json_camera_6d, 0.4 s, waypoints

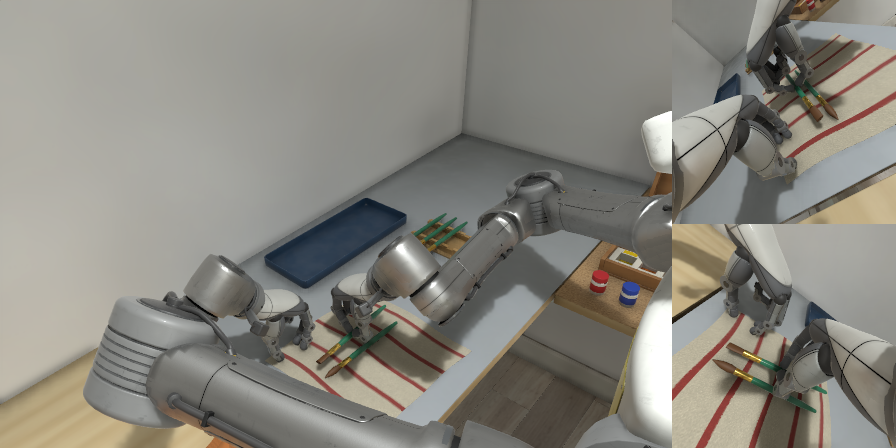R 32 198 1023, 4 84 54, -66 -38 65, 0, tips 18 41 123, 19 60 124, 7 47 70, -11 45 62. L -83 225 1017, 5 84 53, -69 41 -59, 31, tips 15 -27 134, 26 -74 136, 6 -74 135, -11 -43 72. Base. Camera 747, -5 -84 -54
{"right": {"position": [0.032, 0.198, 1.023], "rotation": [-0.754, 0.380, -0.536, -0.655, -0.381, 0.652], "gripper": 0.000, "thumb": [0.018, 0.041, 0.123], "index": [0.019, 0.060, 0.124], "middle": [0.007, 0.047, 0.070], "ring": [-0.011, 0.045, 0.062]}, "left": {"position": [-0.083, 0.225, 1.017], "rotation": [0.719, 0.343, -0.605, -0.694, 0.413, -0.590], "gripper": 0.031, "thumb": [0.015, -0.027, 0.134], "index": [0.026, -0.074, 0.136], "middle": [0.006, -0.074, 0.135], "ring": [-0.011, -0.043, 0.072]}, "base": [0.000, 0.000, 0.000]}

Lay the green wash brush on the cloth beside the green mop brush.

{"right": {"position": [0.033, 0.213, 1.032], "rotation": [-0.754, 0.375, -0.540, -0.656, -0.380, 0.652], "gripper": 0.001, "thumb": [0.018, 0.046, 0.121], "index": [0.020, 0.055, 0.121], "middle": [0.007, 0.047, 0.070], "ring": [-0.011, 0.045, 0.062]}, "left": {"position": [-0.082, 0.226, 1.018], "rotation": [0.718, 0.343, -0.605, -0.695, 0.410, -0.591], "gripper": 0.032, "thumb": [0.015, -0.027, 0.134], "index": [0.026, -0.075, 0.135], "middle": [0.006, -0.074, 0.135], "ring": [-0.011, -0.043, 0.071]}, "base": [0.000, 0.000, 0.000]}
